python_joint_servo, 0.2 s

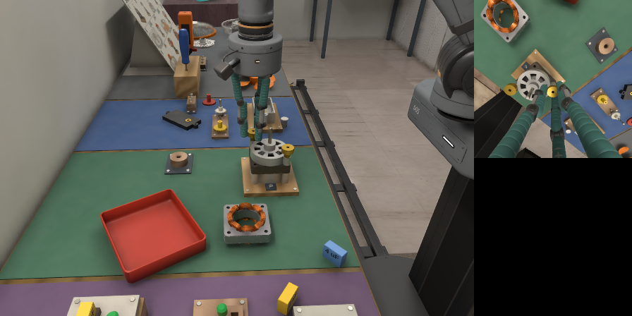R joints -48 69 28 102 -16 59 54, 508 -12 101, 0 0 -100, 100 -1 0, 24. Torso joints 703. Base. Camera 569 663 489, -3 -83 -56, -100 4 -1
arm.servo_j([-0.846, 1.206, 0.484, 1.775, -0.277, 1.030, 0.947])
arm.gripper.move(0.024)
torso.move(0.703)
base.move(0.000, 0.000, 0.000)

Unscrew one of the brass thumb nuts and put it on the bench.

arm.servo_j([-0.794, 1.146, 0.462, 1.816, -0.269, 1.008, 0.473])
arm.gripper.move(0.019)
